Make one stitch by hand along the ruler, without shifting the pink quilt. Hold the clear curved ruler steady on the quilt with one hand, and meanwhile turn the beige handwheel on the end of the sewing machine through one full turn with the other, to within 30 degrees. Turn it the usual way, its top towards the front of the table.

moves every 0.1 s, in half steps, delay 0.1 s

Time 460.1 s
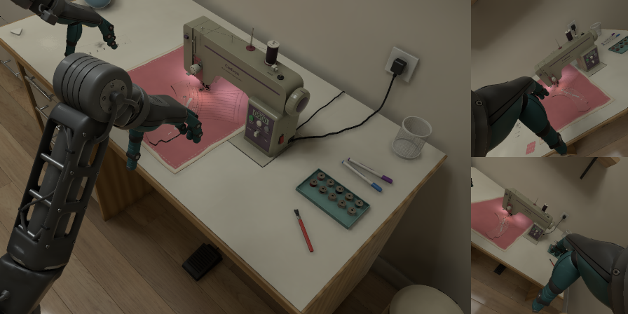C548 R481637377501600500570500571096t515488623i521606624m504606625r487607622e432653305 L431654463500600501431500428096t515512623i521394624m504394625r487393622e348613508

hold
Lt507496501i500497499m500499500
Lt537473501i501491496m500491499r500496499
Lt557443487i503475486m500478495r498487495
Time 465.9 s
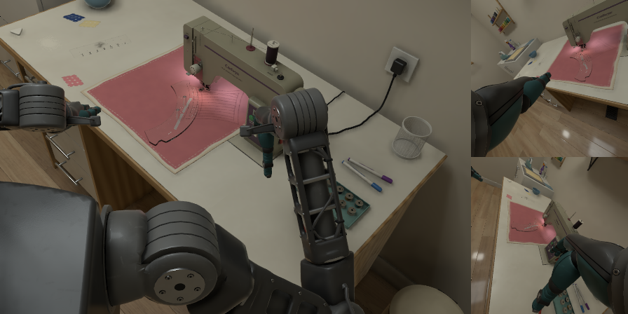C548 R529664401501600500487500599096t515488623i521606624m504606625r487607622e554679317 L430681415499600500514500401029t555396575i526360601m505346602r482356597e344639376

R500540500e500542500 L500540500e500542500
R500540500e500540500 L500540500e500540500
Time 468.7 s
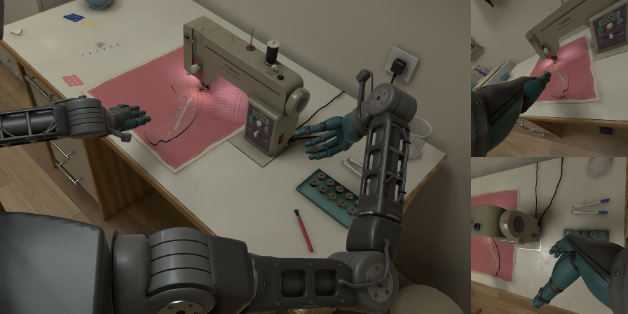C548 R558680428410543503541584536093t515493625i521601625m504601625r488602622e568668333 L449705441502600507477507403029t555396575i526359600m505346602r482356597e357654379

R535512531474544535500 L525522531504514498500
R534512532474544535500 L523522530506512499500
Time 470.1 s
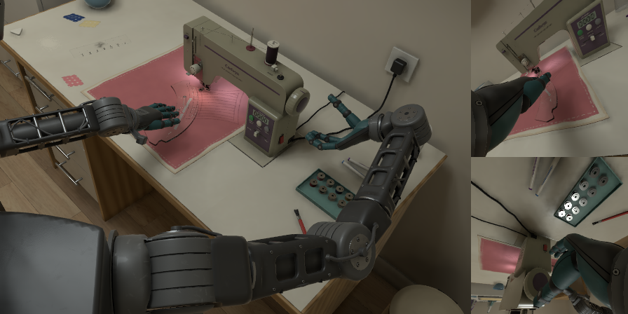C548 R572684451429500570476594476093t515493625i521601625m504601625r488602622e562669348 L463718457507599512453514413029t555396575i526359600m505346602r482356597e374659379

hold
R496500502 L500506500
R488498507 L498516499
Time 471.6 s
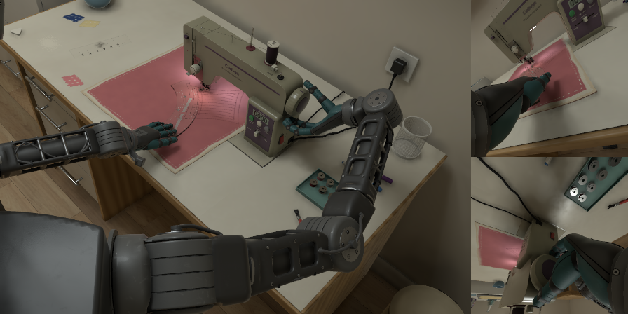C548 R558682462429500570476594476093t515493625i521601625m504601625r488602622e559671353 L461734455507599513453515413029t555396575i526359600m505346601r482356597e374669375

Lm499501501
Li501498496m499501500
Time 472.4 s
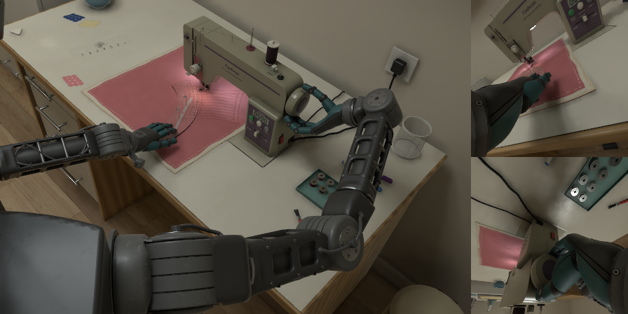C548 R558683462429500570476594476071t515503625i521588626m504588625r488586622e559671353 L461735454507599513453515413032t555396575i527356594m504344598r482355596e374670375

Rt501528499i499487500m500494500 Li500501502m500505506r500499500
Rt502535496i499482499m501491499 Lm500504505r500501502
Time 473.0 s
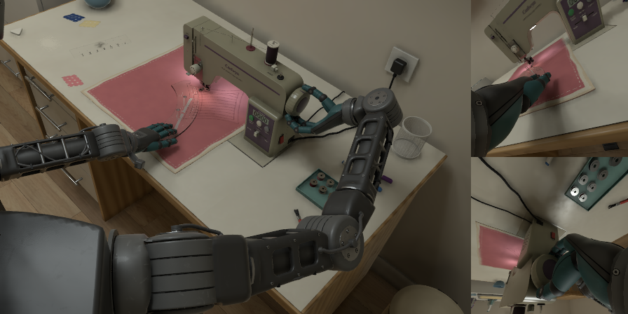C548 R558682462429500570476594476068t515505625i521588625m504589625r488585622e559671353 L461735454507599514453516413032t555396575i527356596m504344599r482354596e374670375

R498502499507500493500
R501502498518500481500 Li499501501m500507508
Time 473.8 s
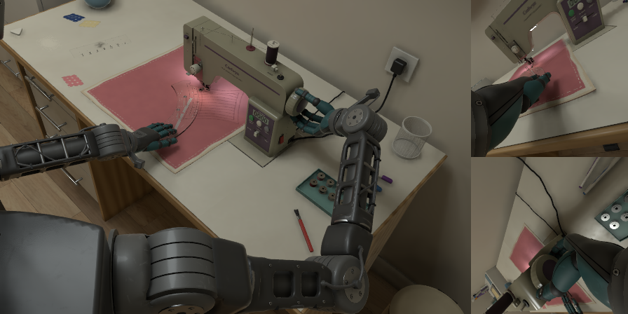C548 R557682462428500569532588534068t515504625i521587625m504588625r488584622e559682334 L461735455508599514453516413031t555396575i527357597m504345600r482355597e374670375

R502502497565502436500 Lr500503503
R502502497564502437500 Lr500502502
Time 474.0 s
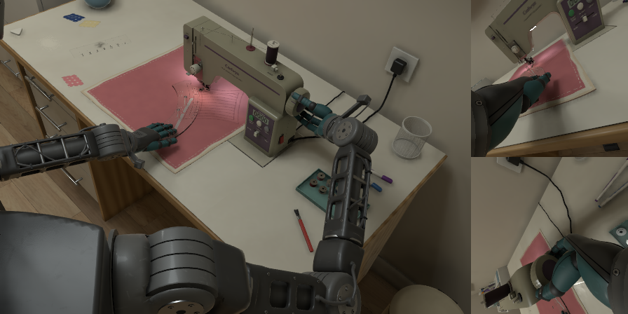C548 R557681462428500569550569553068t516504625i522587625m504588625r488584622e555688330 L461735455508599514453516413031t555396575i527356597m504345600r482356598e374670375

R502504497560502439500 Li500500499m500507508r500502502
R502504497558504443500 Lr500502503
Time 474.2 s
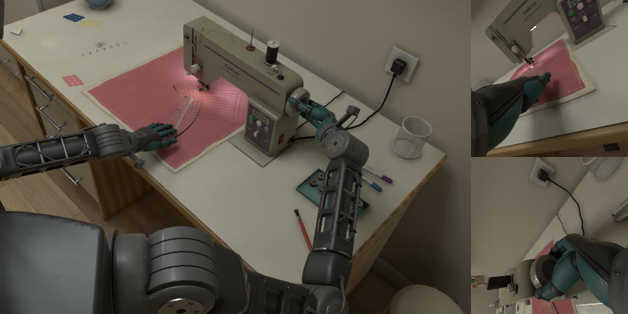C548 R557681462428500569560550563068t517504625i522587625m504588625r488584622e553691329 L461735455508599514453516413031t555396575i527356597m505345600r482356598e374670375

R501504496555504448500 Li500501500
R501504496550502452500 Li500500501r500502502
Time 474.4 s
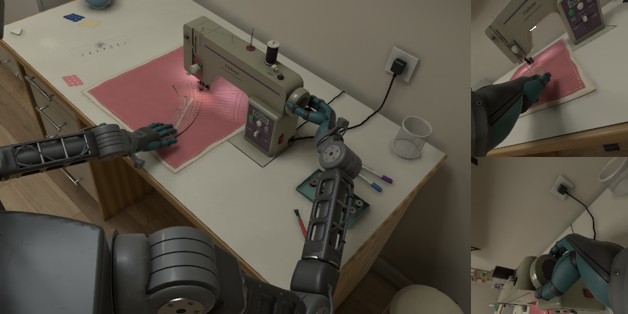C548 R557681462428500569568523570068t517504625i522587625m504588625r488584622e548697327 L461735455508599514453516413031t555396575i527356596m504345600r482356598e374670375

R499504497547502452500e420548536 Lr500501501
R499504497549502453500e394548564 Lm500507507
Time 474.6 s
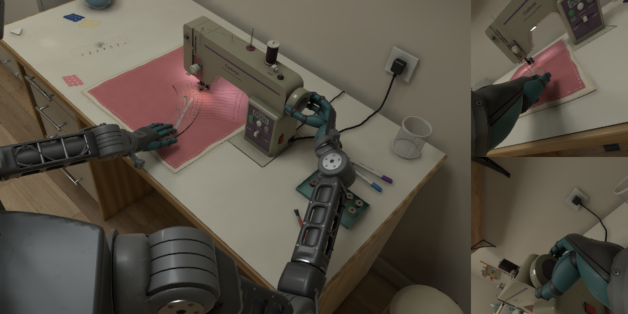C548 R557681461428500569569499572068t518505625i522588625m504588625r488584622e541702329 L461735455508599514453516413031t555396575i527356597m505345601r482356598e374670375

R498504496551502453500t498535495m500490499e383536587 Li500501500
R495504497556502449500e403512594 Lm500508508
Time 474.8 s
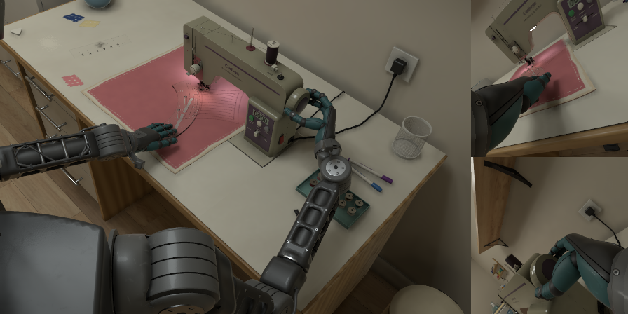C548 R557681461428500569566469569068t518505625i522588625m504588625r488584622e525708340 L461735455508599514453516413031t555396575i527357598m505345600r482356598e374670375

R495504497560502444500 Lm499510509
R495504497562502441500 Li500499498
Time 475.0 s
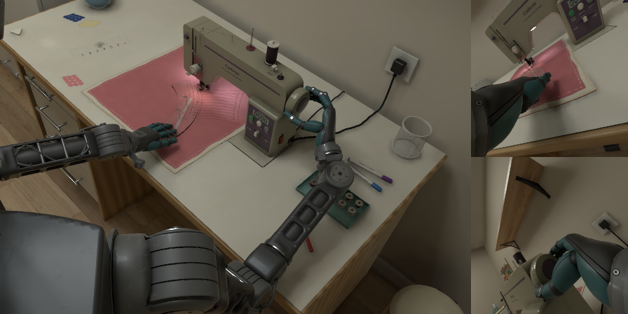C548 R557681461428500570557443559068t517506625i522589625m504589625r488584622e519707348 L461735455508599515453517413029t555396575i527358599m504346601r482356598e374670375

R495504497565502440500t498533495i499478498m501488498 Li500498497m500510509
R495504497559502445500 Lm500510509r501500500
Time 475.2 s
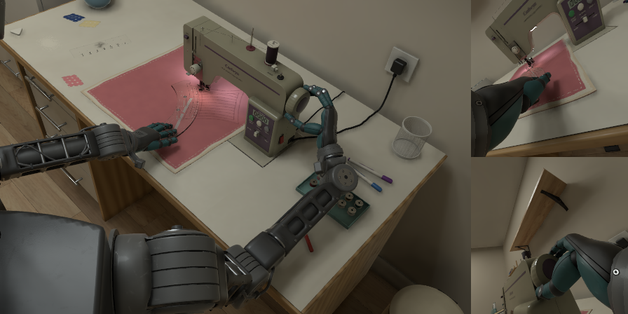C548 R557682461428501570546426548068t516506625i522589625m504589625r487584622e519705352 L462735455508599515453517413029t555396575i526358599m504347601r482356598e374670375

R495504497544502460500i499477498r500495500 Li501498496
R495504497527502477500 Li501498496
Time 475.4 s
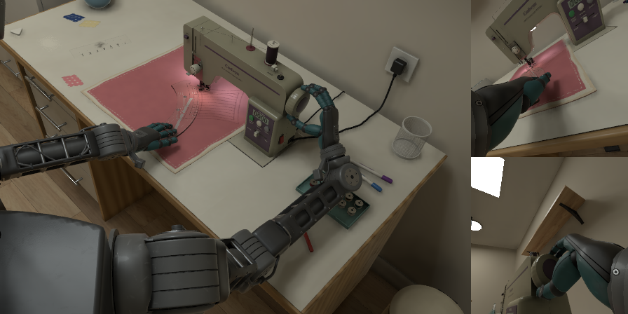C548 R557682461428501570531410532068t515506625i522589625m504590625r487584622e522701358 L462734455508599515453517413029t555396575i526358599m504348602r483356598e374670375

R497502498514500490500 Li501498495m500509508r500499499
R497502498504500498500 Lm500508508
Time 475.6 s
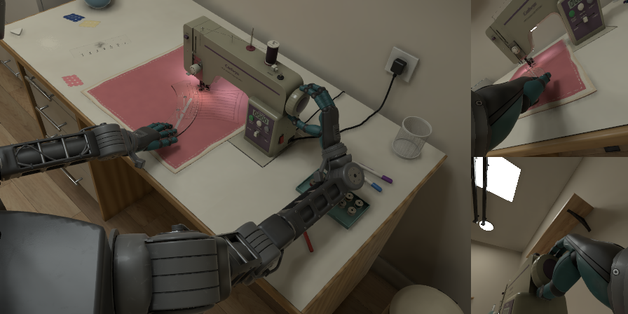C548 R557682461429500570524406525068t514506625i522589625m504590625r487583622e525698361 L462734455508599515453517413029t555396575i527358599m504348602r483356598e374670375

Li500499498m500509509
Li500500501
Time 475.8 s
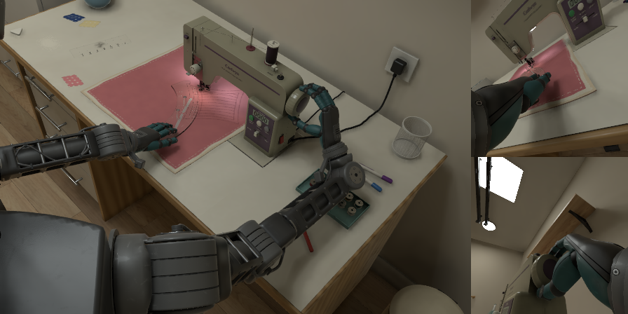C548 R557682461428501570523406525068t514506625i522589625m504590625r487583622e525697362 L461735455508599514453516413030t555396575i527356595m504347601r483355597e374670375

Rt501520499i499486500m501492500r500498500 Li500501503m501510511
Rt500503500i500498500m500499500r500499500 Li500501501
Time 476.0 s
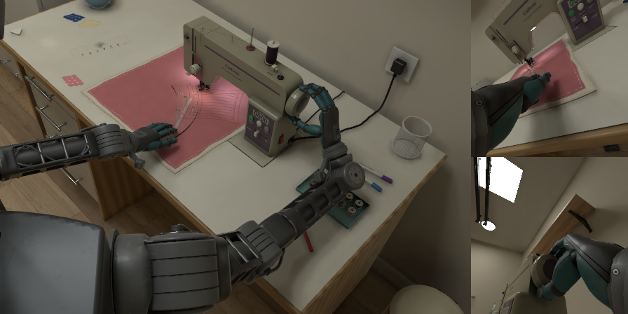C548 R557682461429501570523406525068t514506625i522589625m504590625r487583622e525697362 L461735455508599514453516413030t555396575i527356596m504347601r483355597e374670375

Rt500498500i500502500m500502500r500502500 Lm501509510
Rt500496500i500503500m500503500r500504500 Lm501510511
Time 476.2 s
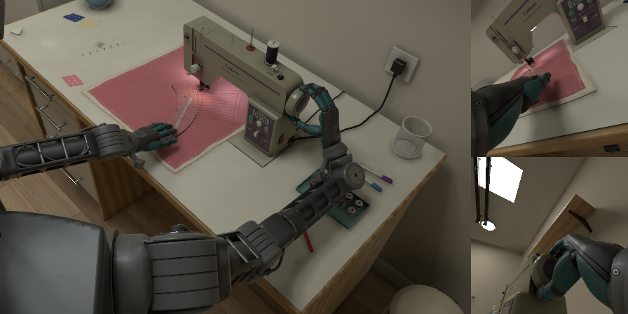C548 R557682461429501570524406525071t514505624i522591625m504591625r487584622e525697362 L461735455508599515453517413030t555396575i527357597m504347602r483355597e374670375

Rt500492500i500507500m500507500r500510500 Lm501509510
Rt501490500i500508500m500510500r501515500
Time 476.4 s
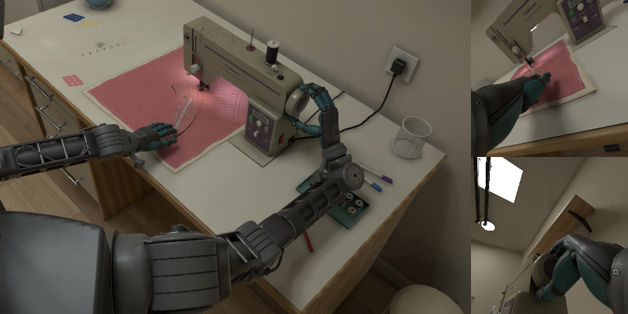C548 R557682461429500570524406525078t514501625i522594625m504594625r487588622e525697362 L461735455508599515453517413030t555396575i527357596m505346602r483355597e374670375

Rt501494500m500506500
Ri499501500m500501500r501505499 Lm500509509
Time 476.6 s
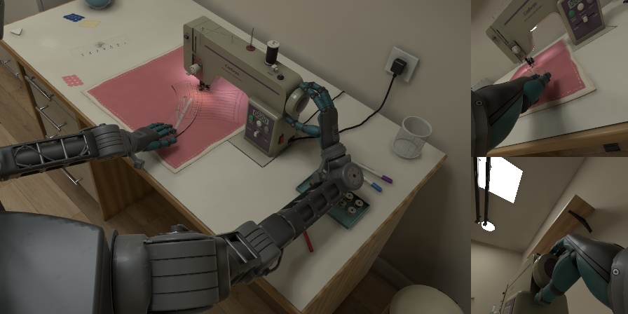C548 R557682461429500570524406525089t514495625i522599625m504600625r487597622e525697362 L461735455508599515453517413030t555396575i527357596m505346602r483355597e374670375

R500500500498500503500m500498500
R500500500488500511500
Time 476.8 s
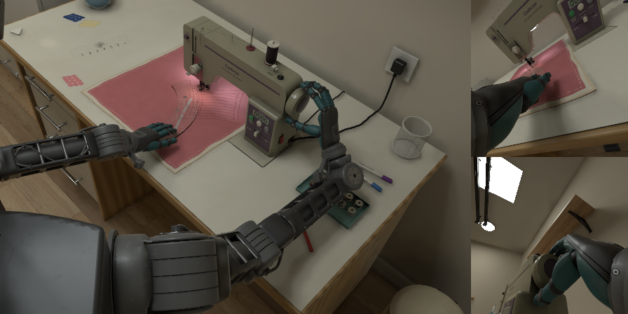C548 R557682461429500570524406525090t515495625i521599625m504600625r488599622e525697362 L461735455508599515453517413030t555396575i527357596m505346602r483355597e374670375

R500502500472500527500 Lm500509510
R501504498450498546500
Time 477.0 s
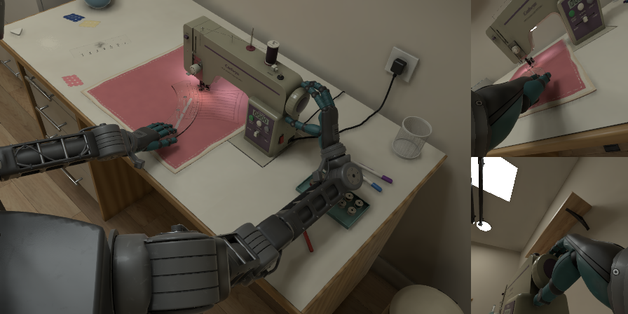C548 R557682461429500570529409530089t515495625i521599625m504599625r488599621e524698361 L461735455508599515453517413030t555396575i527357596m505346602r483355597e374670375

R501502498438498559500
R504498498437500561500e494540423 Lm500511511
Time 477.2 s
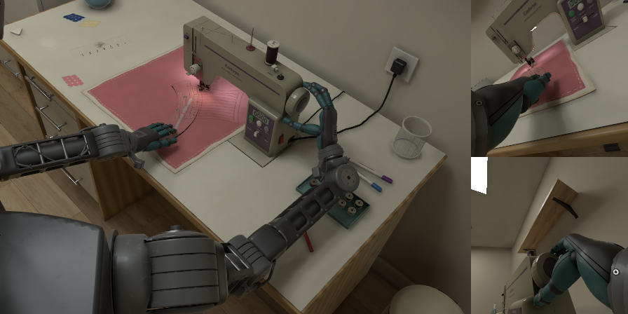C548 R557682461428501569549430552089t515495625i521599625m504599625r488599621e519705353 L461735455508599515453517413030t555396575i527357596m505346601r483355597e374670375

R503498499442502557500
R503500499445502552500
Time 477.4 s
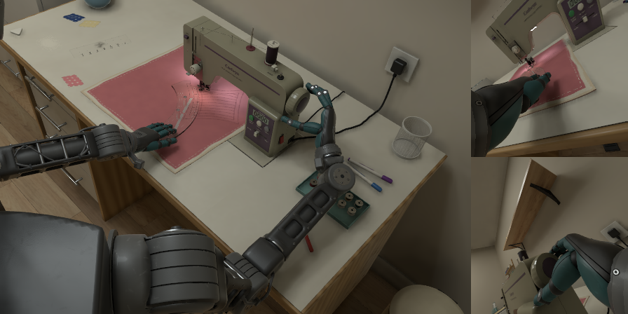C548 R557682461428501570559448562089t515495625i521599625m504599625r488599621e519707349 L461735455508599515453517413030t555396575i527357596m505346602r483355597e374670375

R503500499449500550500 Lm499510509
R504500498450500548500e571484442
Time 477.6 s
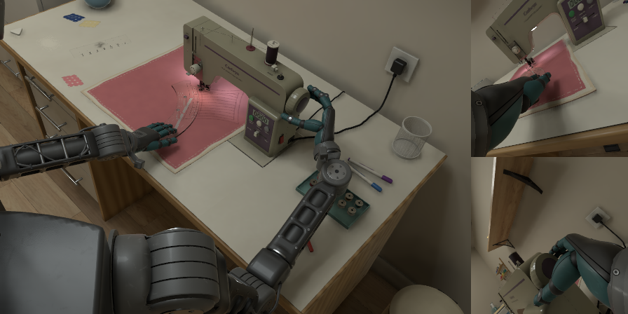C548 R557682461429501570567473569089t515495625i521599625m504599625r488599621e523709341 L461734455508599515453517413030t555396575i527357596m504346602r483355597e374670375

R506500499450500548500e582470450
R503500499450500548500
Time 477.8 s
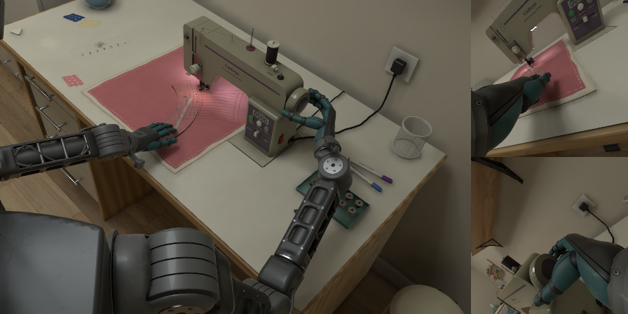C548 R557682461428501570570497572089t515495625i521599625m504599625r488599621e530707335 L461735455508599515453517413030t555396575i527357596m504346601r483355597e374670375

R503500499449500550500 Lm500510510
R500500500442500557500
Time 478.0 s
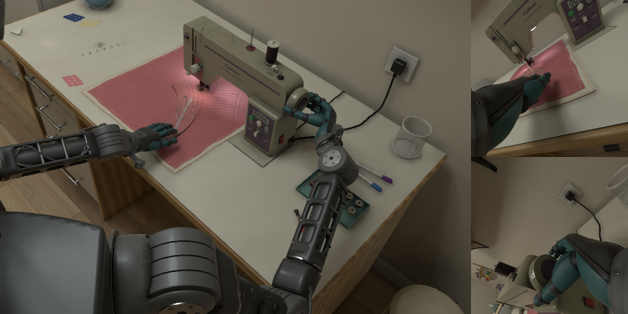C548 R558682462428500570568522570089t515495625i521599625m504599625r488599621e538703331 L461735455508599514453517413030t555396575i527357596m503346601r483355597e374670375

R502500501434500566500 Lm501511511
R503500499430500568500
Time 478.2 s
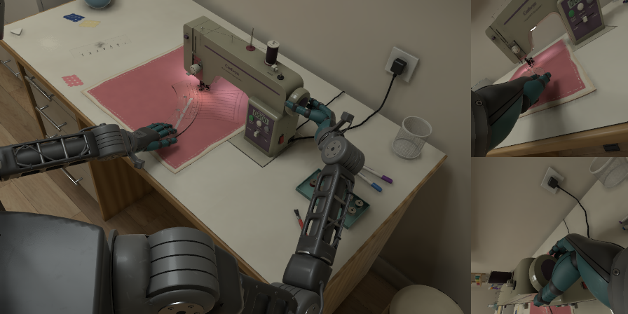C548 R557682462428500570560551562089t515495625i521599625m504599625r488599621e544699331 L461735455508599514453516413030t555396575i527357596m504346601r483355597e374670375

R503500499429500570500
R500500500429500570500
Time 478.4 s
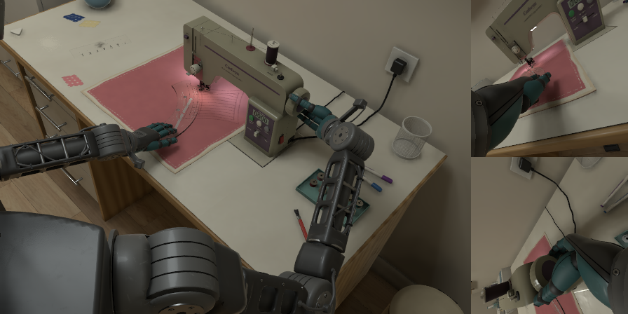C548 R558682462429500570544578545089t515495625i521599625m504599625r488599621e549694335 L461735455508599515453517413030t555396575i527357596m504347601r483355597e374670375

R500500500430498568500
R498502499430498568500 Lm500511511
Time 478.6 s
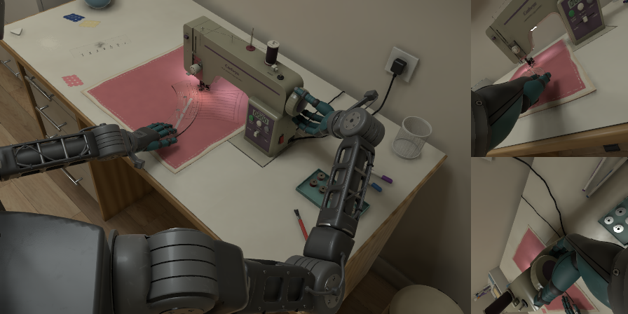C548 R558682462429499570515598516089t515495625i521599625m504599625r488599621e554685344 L461735455508599515453517413030t555396575i527357596m504347601r483355597e374670375

R498502499432498565500
R498500499448498549500 Lm500511511
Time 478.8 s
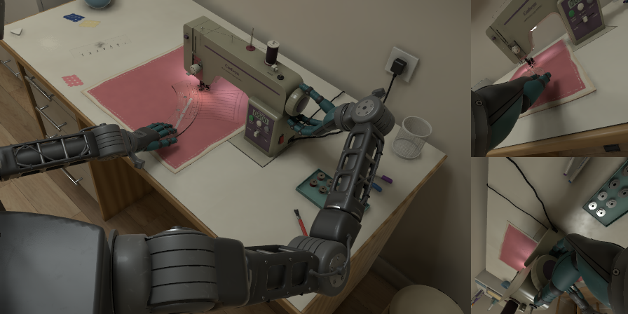C548 R558682462429500571490599491089t515495625i521599625m504599625r488599621e555679351 L461735455508599515453517413030t555396575i527357596m504347602r483355597e374670375

R498500499467498531500
R498502496484498513500
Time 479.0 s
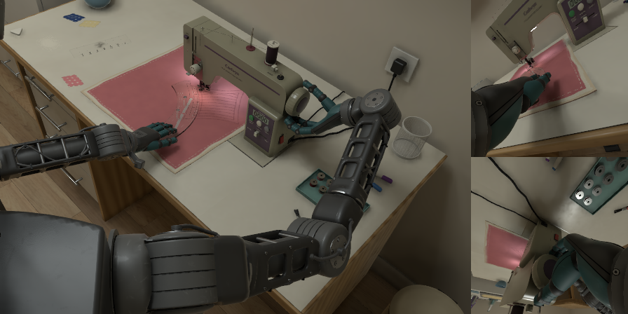C548 R558682462429500570480596480089t515495625i521599625m504599625r488599621e554677354 L461734455508599515453517413030t555396575i527357596m504347602r483355597e374670375

hold
R498500499500500500500 Lm500510511
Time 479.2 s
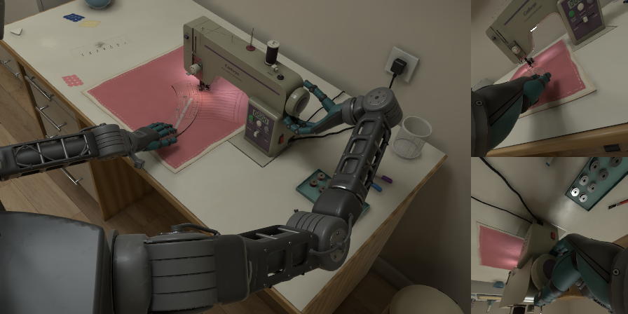C548 R558682462429500570477594476089t515495625i521599625m504599625r488599621e554675357 L461735455508599515453517413030t555396575i527357596m504347602r483355597e374670375

hold
hold
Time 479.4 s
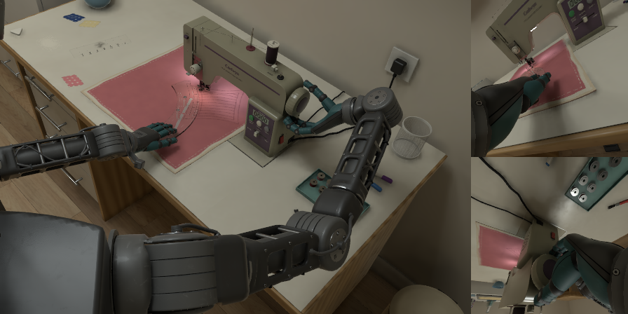C548 R558682462429500570477594476089t515495625i521599625m504599625r488599621e554675357 L461735455508599515453517413030t555396575i527357596m504346602r483355597e374670375

R501502498t500505500i500493500m500494500r500493500 Lm501509510
R501502498t500512500i500487500m500488500r500487500
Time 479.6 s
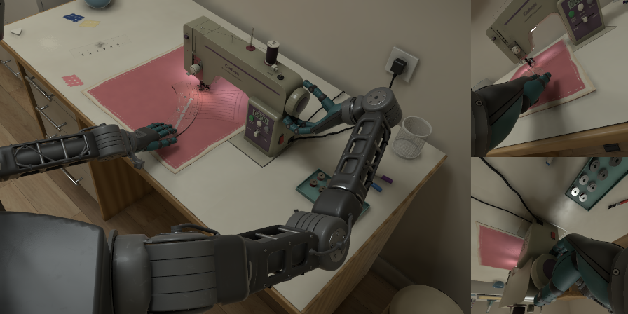C548 R558682462429500570477594476088t515495625i521598625m504599625r488599621e554675357 L461735455508599515453517413030t555396575i527357596m504346602r483355597e374670375

Ri500488500m500488500r500487500
Rt500510500i500489500m500488500r500489500 Lm500510510
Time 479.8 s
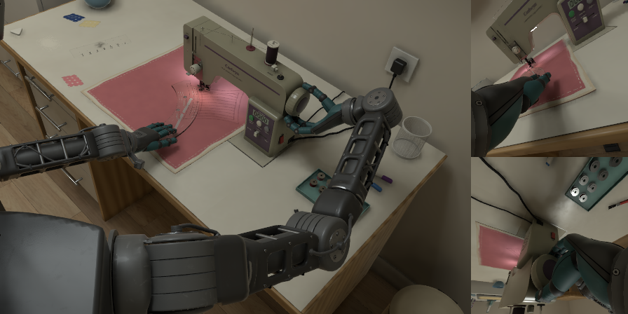C548 R558682462429500570477594476072t515503625i521589625m504590625r488589621e554675357 L461735455508599515453517413030t555396575i527357596m504346602r483355597e374670375

Rt500505501i500496501m500499500r500497500 Lm500511511
Rt501519500i500490500m500497499 Lm500510509
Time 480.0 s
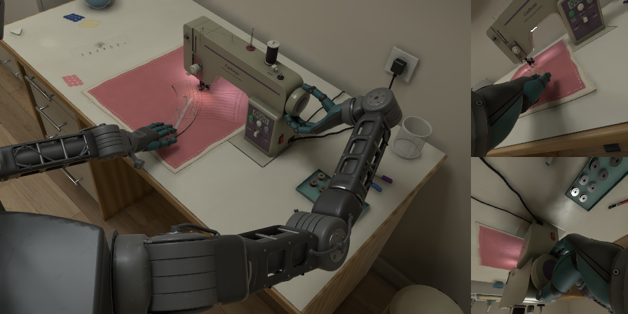C548 R558683462429500570477594476070t515503624i521588625m504588626r488583621e554675357 L461735455508599515453517413030t555396575i527357596m505346602r483355597e374670375

Rt502533497i500483499m501493499
Rt502535496i500480499m501490499 Lm500509509
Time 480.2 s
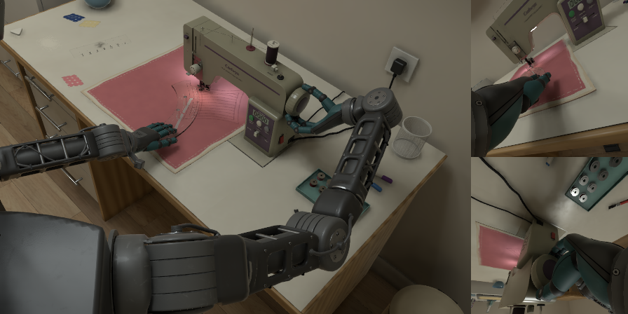C548 R558682462429500570477594476069t515504625i521588626m504589625r488584621e554675357 L461735455508599515453517413030t555396575i527357596m504346602r483355597e374670375

R501500498501500498500t502535495i499478498m501489499r500498500 Lm500511510
R501502498508500491500 Lm500511510
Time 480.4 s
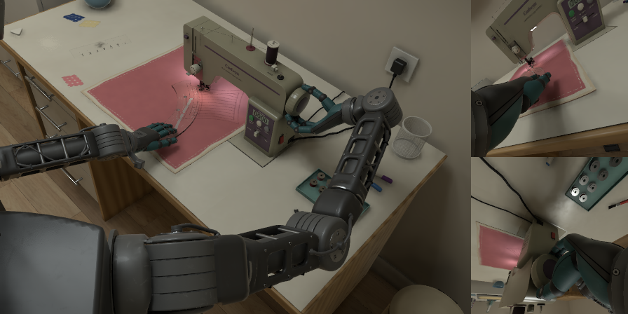C548 R558682462429500570477594476068t515505625i521588626m504589625r488585621e554675357 L461735455508599515453517413030t555396575i527357596m504346601r483355597e374670375

R500502500520500482500m500488499
R501502498536502464500i500477498r500495500 Lm500512511
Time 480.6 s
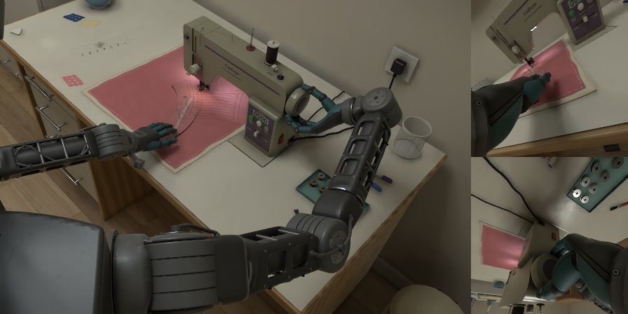C548 R558682462429500570481596480068t515506625i520588625m504589625r488584621e554676356 L461735455508599515453517413030t555396575i527357596m505347601r483355597e374670375

R501502498553502447500 Lm500510510
R501502498563502439500
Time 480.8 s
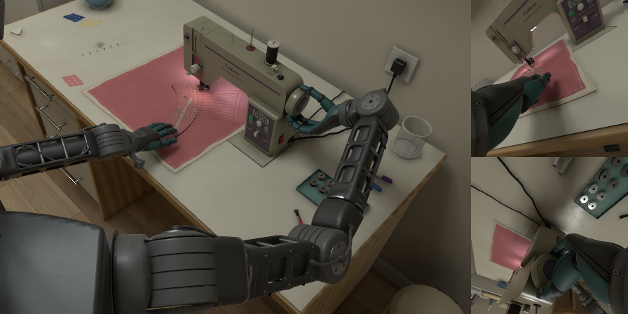C548 R558682462429500570501600501068t515505625i521588625m503588625r487583621e555681348 L461735455508599515453517413030t555396575i527357596m504347602r483355597e374670375

R503502499564500437500 Lm500510510
R503502499564500437500t503536495i500479498m501490499r500498500 Lm500511511
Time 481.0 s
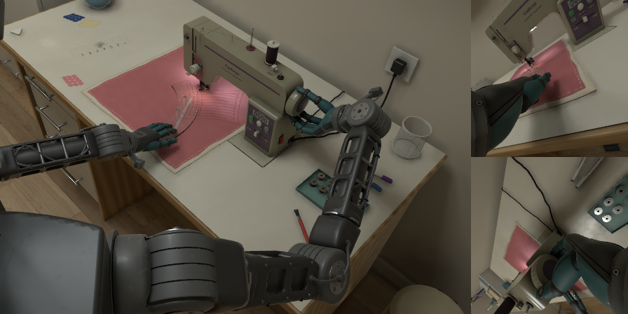C548 R558682462429500570518597518068t515504625i521587625m503588625r487582621e555684345 L461735455508599514453516413030t555396575i527357596m504346601r483355597e374670375

R504502498563502439500r500499500
R502502497563502439500
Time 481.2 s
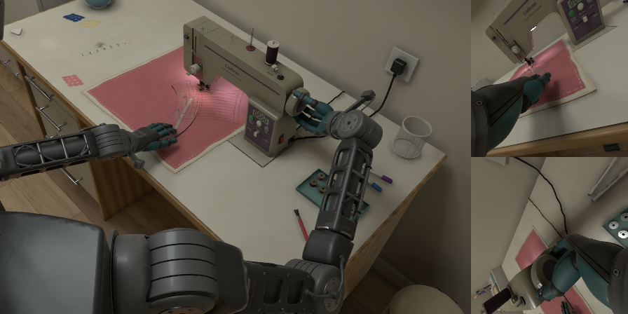C548 R558681462428500570543579544068t516504625i521587625m503587625r487582622e551692336 L461735455508599514453516413030t555396575i527357596m504346601r483355597e374670375

R501502498564502437500 Lm500512513
R501502498566502438500 Lm500513513
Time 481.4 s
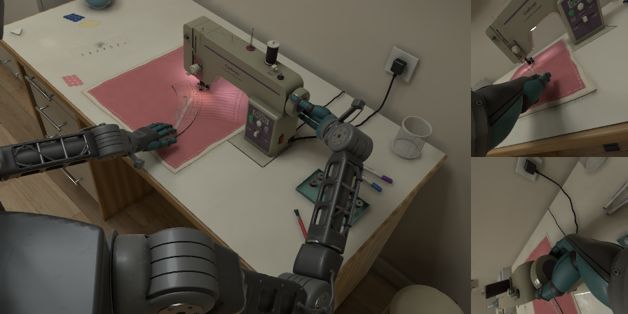C548 R558681462428500569555562556068t516504625i521587625m503587625r487582622e549694334 L461735455508599514453516413030t555396575i527357596m505346601r483355597e374670375

R502502497565502440500t500537495r501500500e459536479 Lm500512512
R502502497557502444500
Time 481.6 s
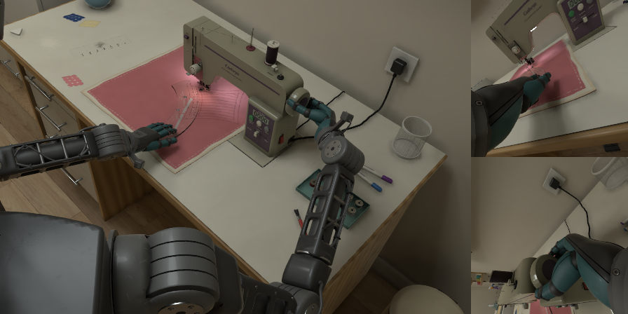C548 R557681462428500569567527569068t517504625i521587625m503587625r487582622e542701331 L461734455508599515453517413030t555396575i527357596m505347602r483355597e374670375

R501504498551502450500t499536495m501491499r500499500
R501504498550502454500
